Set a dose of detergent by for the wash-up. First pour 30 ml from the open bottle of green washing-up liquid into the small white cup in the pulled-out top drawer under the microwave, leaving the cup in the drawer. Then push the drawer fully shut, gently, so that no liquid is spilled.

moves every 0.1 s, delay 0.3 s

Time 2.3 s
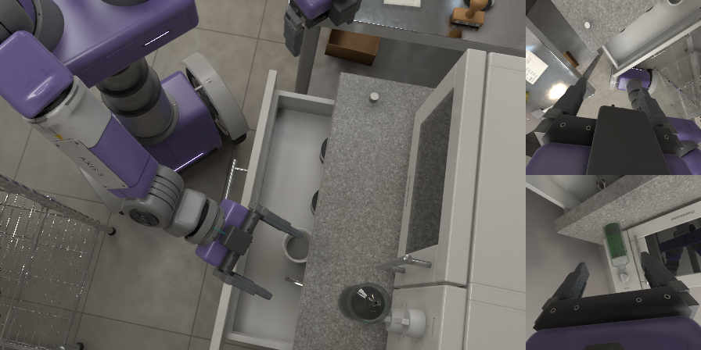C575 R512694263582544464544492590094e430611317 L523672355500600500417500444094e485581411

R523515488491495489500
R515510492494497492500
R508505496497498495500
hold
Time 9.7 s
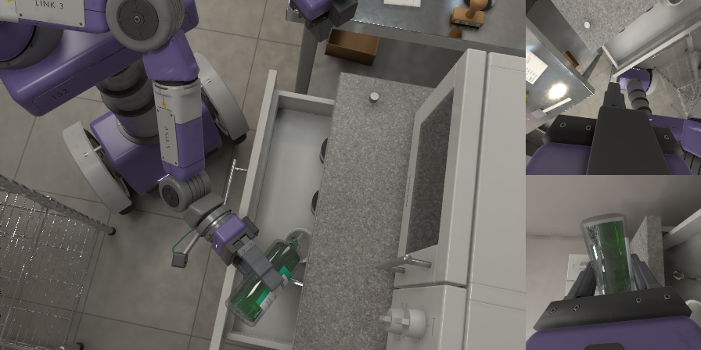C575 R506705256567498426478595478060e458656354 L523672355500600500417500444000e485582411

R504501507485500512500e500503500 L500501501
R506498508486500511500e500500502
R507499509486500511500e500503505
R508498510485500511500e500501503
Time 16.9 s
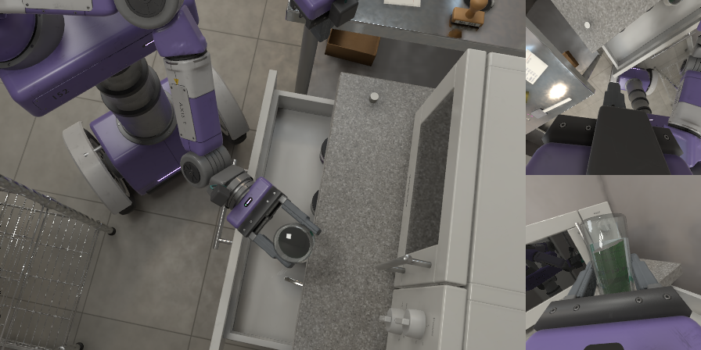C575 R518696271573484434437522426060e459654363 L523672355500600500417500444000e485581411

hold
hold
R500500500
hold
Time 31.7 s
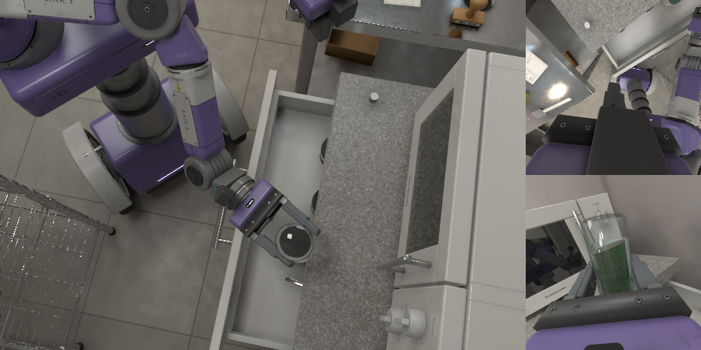C575 R519703272573484434437520425060e459659360 L523672355500600500417500444000e485581411

R506499508492500506500
hold
R500499500
R499499499501500499500
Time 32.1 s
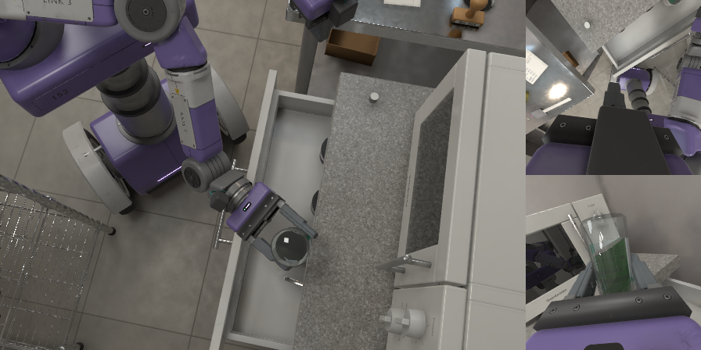C575 R519704272573484434437519425060e459660361 L523672355500600500417500444000e485581411

R496499495506500495500
R493500491510500492500
R498499497502500498500
R505499507492500506500
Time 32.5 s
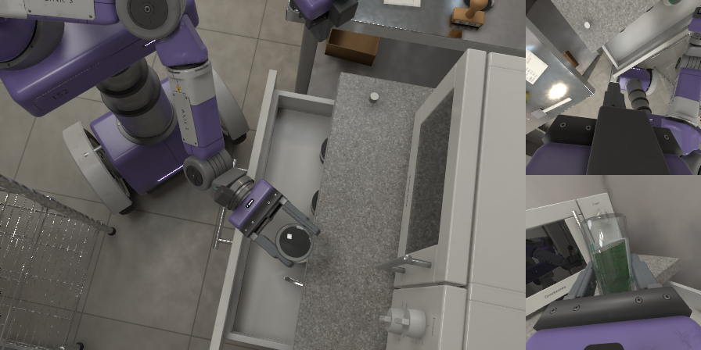C575 R518703271573484434437522426060e459659360 L523672355500600500417500444000e485581411

R506499509492500506500
hold
hold
R499500498501500499500
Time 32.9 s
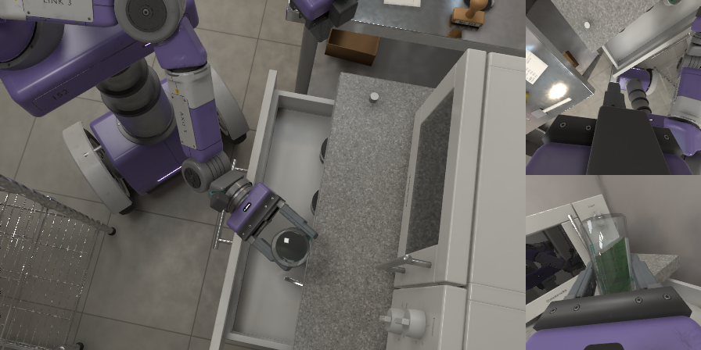C575 R519704272573484434437519425060e459660361 L523672355500600500417500444000e485581411

R495500494506500495500
R493499492510500492500
R498499498502500499500
R506499507492500506500
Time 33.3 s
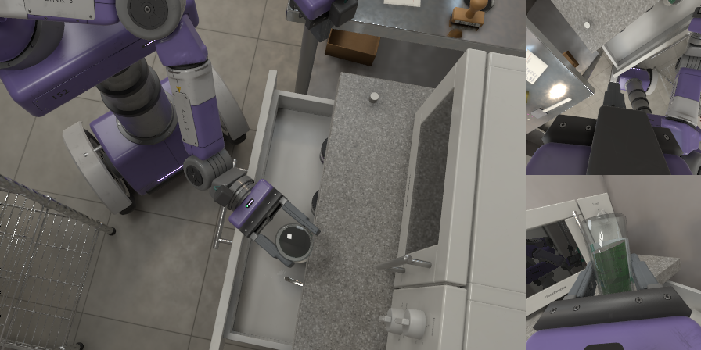C575 R519704272573484434437520425060e459660360 L523672355500600500417500444000e485581411

R506499508492500506500
hold
hold
hold
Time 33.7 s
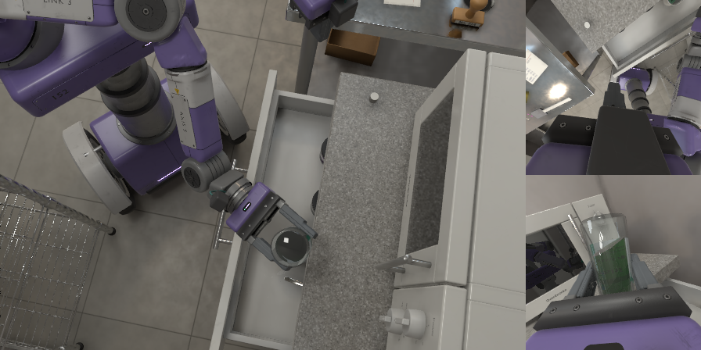C575 R519704272573484434437519425060e459660361 L523672355500600500417500444000e485581411

hold
hold
hold
hold
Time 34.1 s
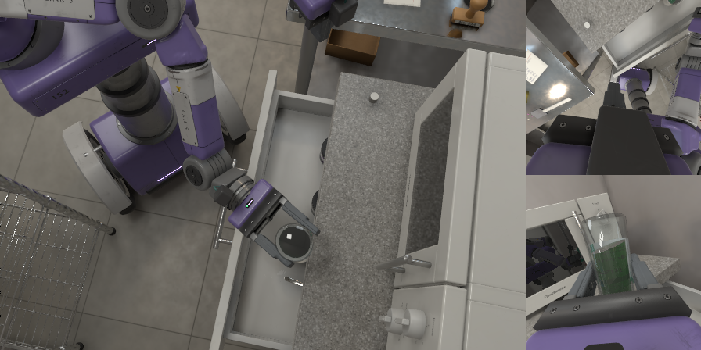C575 R519703272573484434436518425060e459660361 L523672355500600500417500444000e485581411

hold
hold
hold
hold
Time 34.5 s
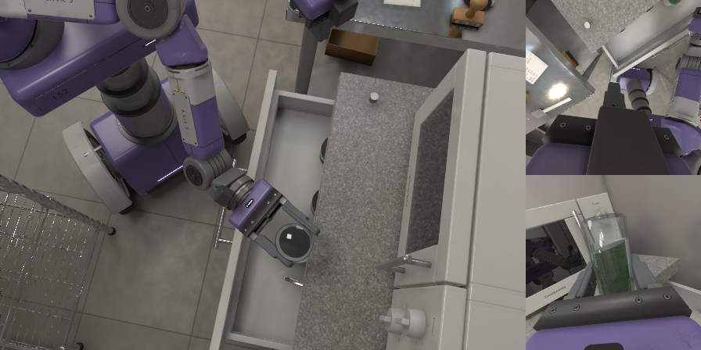C575 R519703272573484434436518425060e459660361 L523672355500600500417500444000e485581411

hold
hold
hold
hold
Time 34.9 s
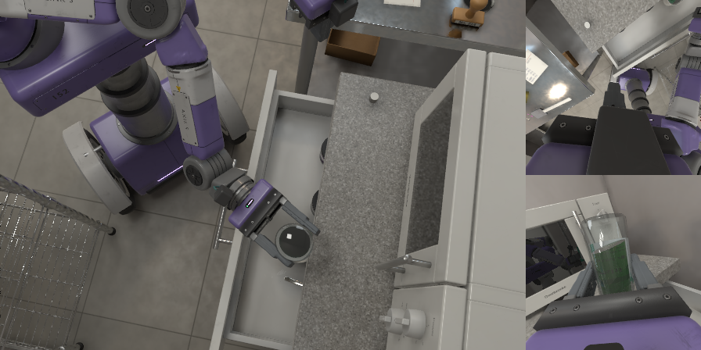C575 R519703272573484434436518425060e459660361 L523672355500600500417500444000e485581411

hold
hold
hold
hold
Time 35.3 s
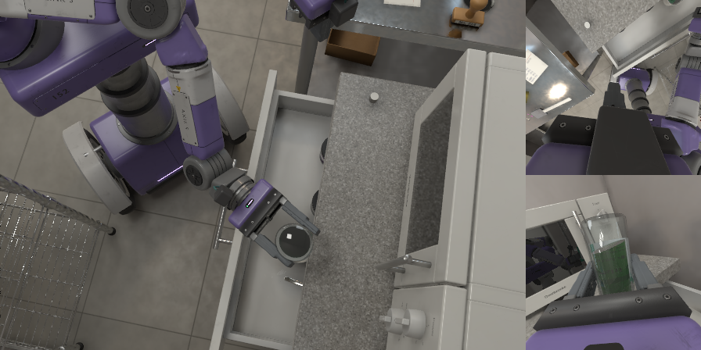C575 R519703272573484434436518425060e459660361 L523672355500600500417500444000e485581411

hold
hold
hold
R505497506494500504500
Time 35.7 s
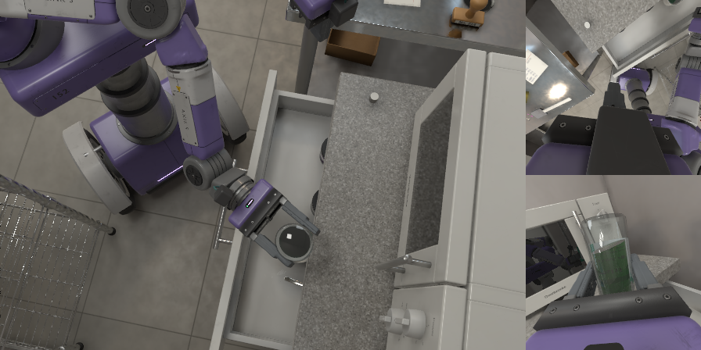C575 R519703272573484434436518425060e459660361 L523672355500600500417500444000e485581411

R509496511489500508500
R507496509491500506500
hold
R500499500
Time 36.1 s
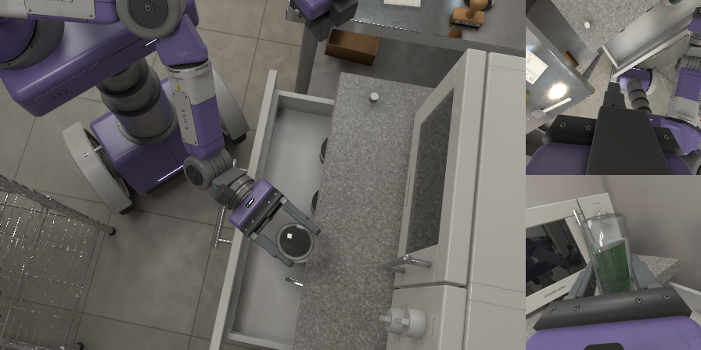C575 R520703274574483435436511424060e459661364 L523672355500600500417500444000e485581411

R499500499501500500500
R495502495506500496500
R493502491510500492500
R498500497502500498500
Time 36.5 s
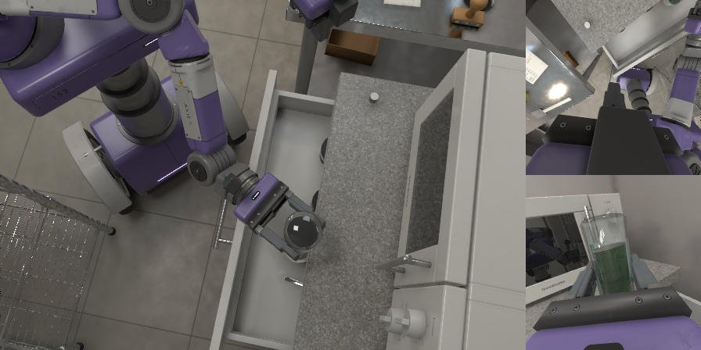C575 R521702275575483436436505424060e458661364 L523672355500600500417500444000e485581411

R506497507492500506500
R506497509492500506500
hold
hold
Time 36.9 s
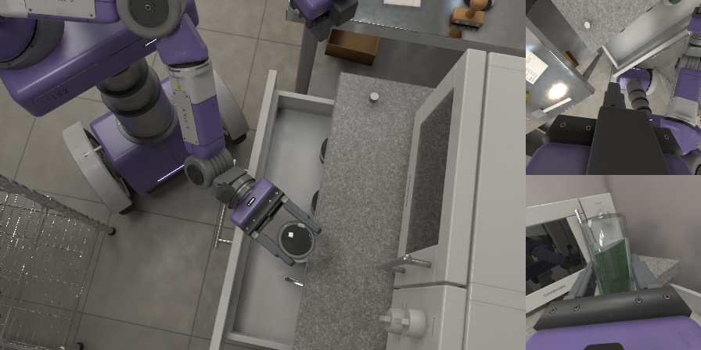C575 R521703274575483436436507424060e458661364 L523672355500600500417500444000e485581411

R499499498501500499500
R496501494506500495500
R493502492510500493500
R498500498502500499500
